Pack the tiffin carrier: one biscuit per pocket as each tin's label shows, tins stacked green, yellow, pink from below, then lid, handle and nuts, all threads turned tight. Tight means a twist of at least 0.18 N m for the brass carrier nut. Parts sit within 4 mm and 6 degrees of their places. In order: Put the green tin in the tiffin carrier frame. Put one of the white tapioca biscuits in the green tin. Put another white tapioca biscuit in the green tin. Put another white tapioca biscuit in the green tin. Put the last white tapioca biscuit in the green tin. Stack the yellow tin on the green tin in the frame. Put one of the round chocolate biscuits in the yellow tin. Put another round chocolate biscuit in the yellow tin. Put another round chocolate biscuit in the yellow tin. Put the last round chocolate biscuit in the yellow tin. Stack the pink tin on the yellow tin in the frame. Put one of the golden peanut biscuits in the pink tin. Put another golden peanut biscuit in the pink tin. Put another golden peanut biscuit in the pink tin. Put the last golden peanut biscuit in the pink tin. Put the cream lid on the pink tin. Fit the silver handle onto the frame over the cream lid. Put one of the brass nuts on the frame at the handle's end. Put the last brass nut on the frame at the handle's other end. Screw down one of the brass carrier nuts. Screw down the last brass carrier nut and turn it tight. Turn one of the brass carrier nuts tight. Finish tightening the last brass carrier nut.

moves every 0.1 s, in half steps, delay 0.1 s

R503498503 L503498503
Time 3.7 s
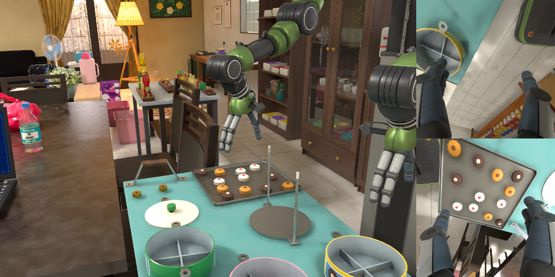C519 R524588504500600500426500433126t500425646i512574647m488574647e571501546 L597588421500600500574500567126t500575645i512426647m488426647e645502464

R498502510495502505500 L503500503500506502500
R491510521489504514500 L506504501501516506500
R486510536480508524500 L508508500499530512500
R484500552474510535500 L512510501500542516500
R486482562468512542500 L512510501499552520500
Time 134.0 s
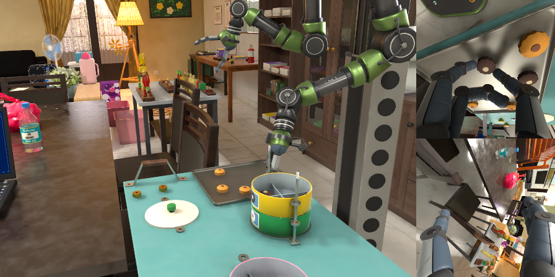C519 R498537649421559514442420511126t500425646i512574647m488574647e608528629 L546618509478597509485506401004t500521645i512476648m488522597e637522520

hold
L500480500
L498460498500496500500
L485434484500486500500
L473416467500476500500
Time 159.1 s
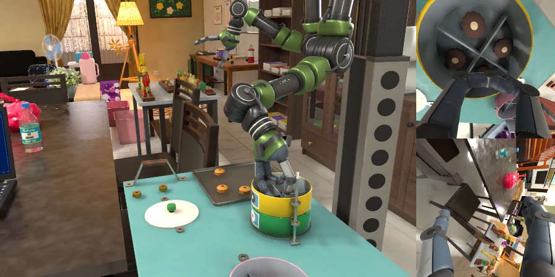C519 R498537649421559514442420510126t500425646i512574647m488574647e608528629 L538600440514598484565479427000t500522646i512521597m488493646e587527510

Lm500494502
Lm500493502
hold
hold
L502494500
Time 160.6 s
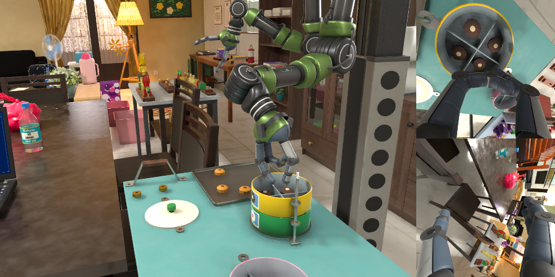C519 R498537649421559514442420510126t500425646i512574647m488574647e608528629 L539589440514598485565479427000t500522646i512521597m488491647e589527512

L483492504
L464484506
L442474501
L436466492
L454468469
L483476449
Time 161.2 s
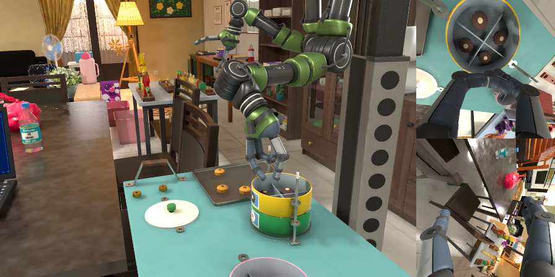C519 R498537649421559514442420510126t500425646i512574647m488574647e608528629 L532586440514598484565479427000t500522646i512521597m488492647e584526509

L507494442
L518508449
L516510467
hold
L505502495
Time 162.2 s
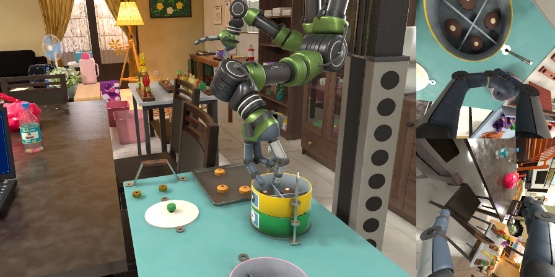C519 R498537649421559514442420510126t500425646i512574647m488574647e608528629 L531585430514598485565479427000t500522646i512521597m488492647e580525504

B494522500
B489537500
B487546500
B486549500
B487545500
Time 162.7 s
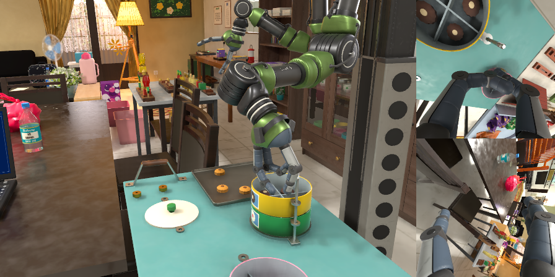C519 R504537630421559514442419510126t500425646i512574647m488574647e615528611 L537585412514598485565479427000t500522646i512521597m488492647e586525486

B490534500
B495518500
hold
hold
hold
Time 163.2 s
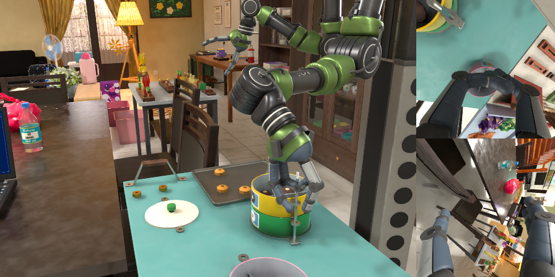C519 R507538622421559514442420511126t500425646i512574647m488574647e617528602 L540585404514598484565479427000t500522646i512521597m488492647e589525478

hold
hold
hold
hold
hold
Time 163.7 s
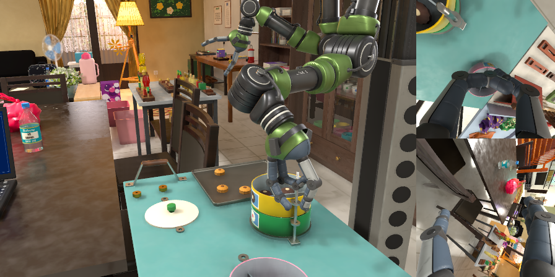C519 R507537621421559514442419510126t500425646i512574647m488574647e617528602 L540585403514598485565480427000t500522646i512521597m488492647e589525477

hold
hold
hold
hold
hold
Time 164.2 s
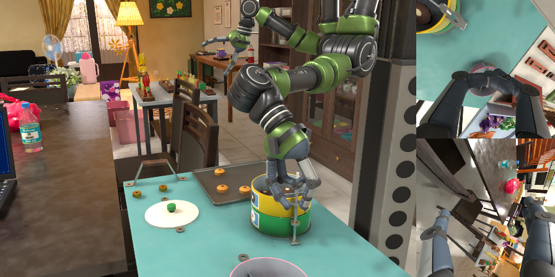C519 R507538622421559514442420511126t500425646i512574647m488574647e617528602 L539585404514598484565479427000t500522646i512521597m488492647e589525477

L496504489502506500500t500501500i500488527m500486500
L488508479502514502500t500509500i500455547m500478500
L479512465505526503500t500518500i500449542m500472500
L473518455507536506500t500524500i500450523m500472500
L471520446509544506500t500521500i500461507m500478500
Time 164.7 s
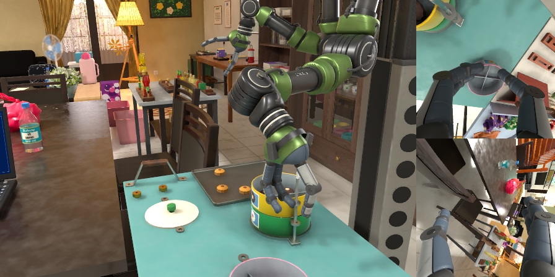C519 R507537622421559514442420510126t500425646i512574647m488574647e617528602 L537587399511598486557482420052t500538646i512474645m488464647e587524475

L472524444509548506500i500476501
L471524446509550506500
L471526448509552506500
L472526451509552506500
L474530453509552504500i500499500
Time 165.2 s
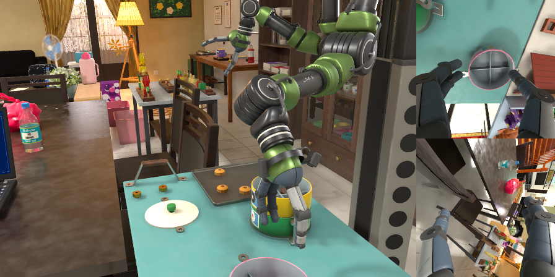C519 R507537621421559514442420510126t500425646i512574647m488574647e617528602 L531592389504599490529490405083t500551646i512451646m488451647e585522470

L474534453509550504500
L475540455512550503500
L477546458512548503500
L482550463510546500500
L487548475508540502500
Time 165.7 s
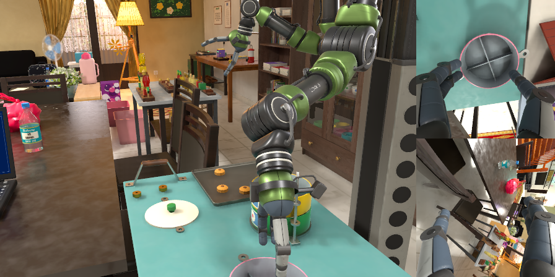C519 R507537621421559514442420510126t500425646i512574647m488574647e617528602 L526601380500600498496498400083t500551646i512450647m488451647e581518461

L493542484506530501500
L497526493
L500512498502510500500
hold
L502500502
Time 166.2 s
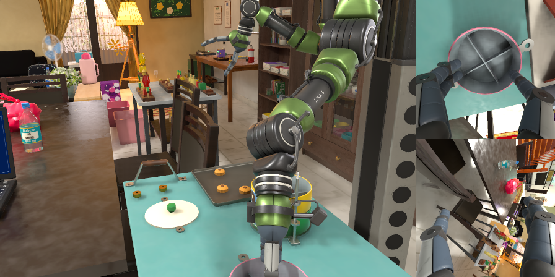C519 R507537621421559514442420510126t500425646i512574647m488574647e617528602 L525606378500600500483500402083t500551646i512450647m488451647e578515456

hold
hold
L502516502
L502534502
L502548502
L502550502
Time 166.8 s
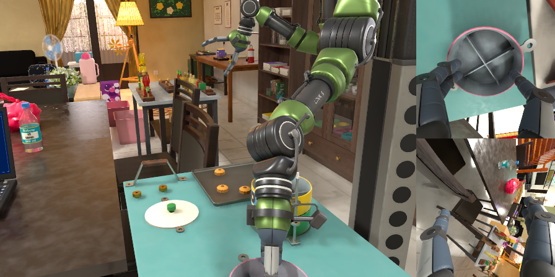C519 R507537621421559514442420510126t500425646i512574647m488574647e617528602 L525609378500600501482501402083t500551646i512450647m488451647e576513453

L501536504
L501520504
L501506504498500502500
hold
hold
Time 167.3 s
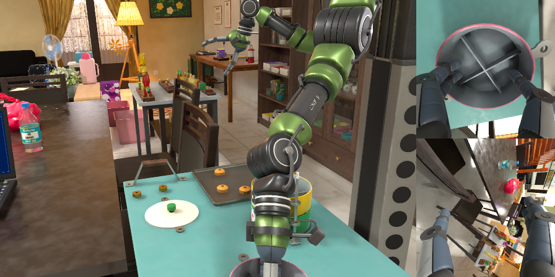C519 R507537621421559514442420510126t500425646i512574647m488574647e617528602 L524615378500600500482500402083t500551646i512450647m488451647e573509450

hold
L502498498t500505500i500495500m500495500
L501498496t500508500i500492500m500491500
Li500492500
Lt500507499i500492499m500494499
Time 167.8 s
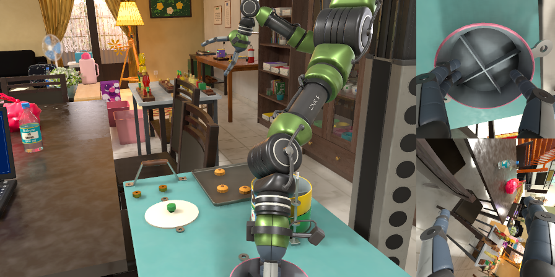C519 R507537621421559514442420510126t500425646i512574647m488574647e617528602 L524615378500600499482499402089t500554646i512448647m488447647e573509449

Lt500508499i500492499m500494499
Lt500509498i500491498m500493498
Lt500510498i500490498m500492498
Lt500511498i500489498m500491498
Lt500512497m500490498
Lt500514497i500488498m500489498
L503494503i500488497
L503480503t500516496i500487497m500488497
L500460508t500517496i500487497m500488497
L496436526500502500500t500518495i500486496m500487496
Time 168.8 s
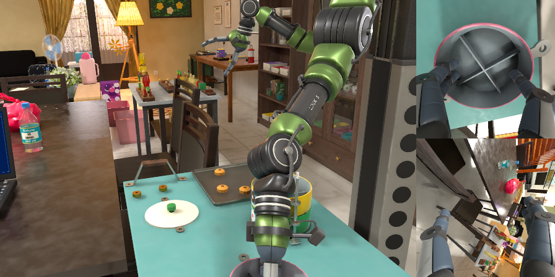C519 R507537621421559514442420510126t500425646i512574647m488574647e617528602 L525615378500600500483500402090t500553646i512446648m488446648e574511451

L492420554500506500500t500519495i500485496m500486496
L488412579500508500500t500520495
L484408599500510500500t500521494i500483495m500484496
L481410609500510500500t500522494
L480412612502512500500t500523494i500482495m500483496
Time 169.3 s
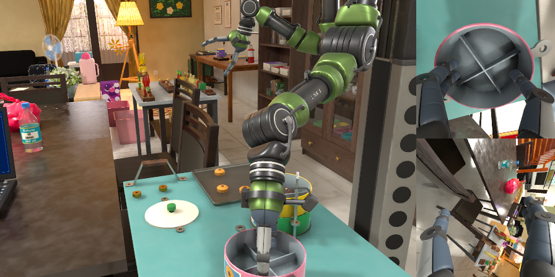C519 R507537622421559514442420510126t500425646i512574647m488574647e617528602 L522600389500600499479499402090t500554646i512446648m488446647e585522468

L480416616502512500500t500524493i500481494m500482495
L482418617502512502500t500525493i500480494m500481495
L485420620500512500500t500526493i500479494m500480495
L489422621500514500500t500527492i500478494
L495426622500514500500m500479494
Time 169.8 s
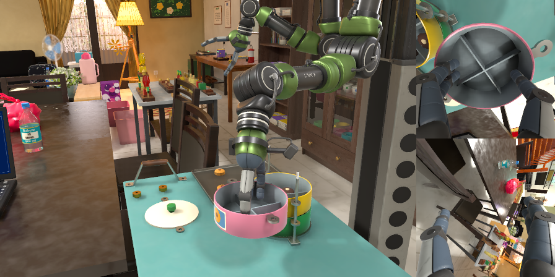C519 R507537621421559514442420510126t500425646i512574647m488574647e617528602 L518585411500600499471499404091t500555646i512447648m488446648e593526481

L505430622500514500500t500528491i500477493m500478494
L524438620500512500500i500476492m500477493
L546448615502512500500t500529490i500475492
L573470601502512500500t500530489i500474492m500476492
L596492581502512500500t500531489i500473492
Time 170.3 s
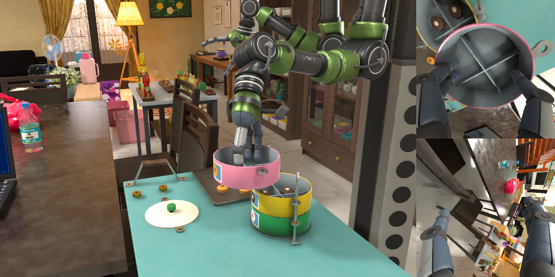C519 R507537622421559514442420510126t500425646i512574647m488574647e617528602 L521573434500600499463499407091t500555646i512447647m488446648e606528491

L609516564500510500500t500532489m500475492
L608532549500508500500t500533489i500472491m500474492
L585542534500506500500t500533488m500473491
L557544521i500471490
L530532511500504500500t500534488m500472491
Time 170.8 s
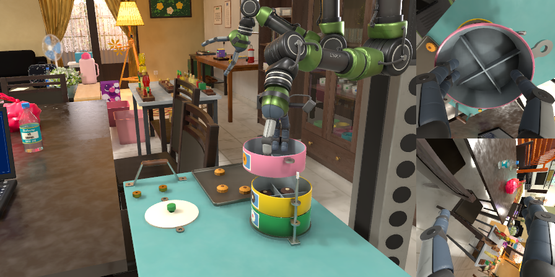C519 R507537622421559514442419511126t500425646i512574647m488574647e617528602 L539577445499600499457499410091t500554646i512446648m488446648e624527501

Li500470489m500472490
Lm500471490
Li500469489
Lt500535488i500468489m500470489
hold
